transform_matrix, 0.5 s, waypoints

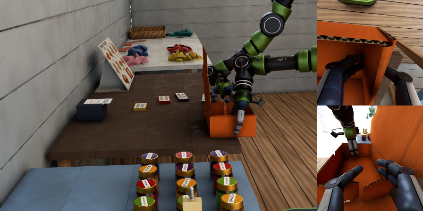R 486 -60 865, 24 96 -16, 96 -21 19, 32, tips 0 -25 145, 12 24 146, -12 24 147. L 455 163 807, 19 4 -98, 0 100 4, 21, tips 0 16 143, 12 -22 145, -12 -21 145. Base. Camera 656 1639 1326, 5 -96 -27, -100 -4 -5
right matrix: -0.145 0.959 0.245 0.486 0.197 -0.215 0.957 -0.060 0.970 0.187 -0.158 0.865; gripper: 0.032; thumb: 0.000 -0.025 0.145; index: 0.012 0.024 0.146; middle: -0.012 0.024 0.147
left matrix: -0.982 -0.002 0.190 0.455 0.005 0.999 0.037 0.163 -0.189 0.038 -0.981 0.807; gripper: 0.021; thumb: 0.000 0.016 0.143; index: 0.012 -0.022 0.145; middle: -0.012 -0.021 0.145
base: 0.000 0.000 0.000

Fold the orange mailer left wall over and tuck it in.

right matrix: -0.144 0.960 0.242 0.484 0.195 -0.212 0.958 -0.058 0.970 0.186 -0.157 0.861; thumb: 0.000 -0.026 0.146; index: 0.012 0.024 0.147; middle: -0.012 0.022 0.146
left matrix: -0.982 0.068 0.177 0.454 0.005 0.942 -0.336 0.168 -0.189 -0.329 -0.925 0.805; gripper: 0.000; thumb: 0.000 0.003 0.139; index: 0.012 -0.010 0.143; middle: -0.012 -0.007 0.142
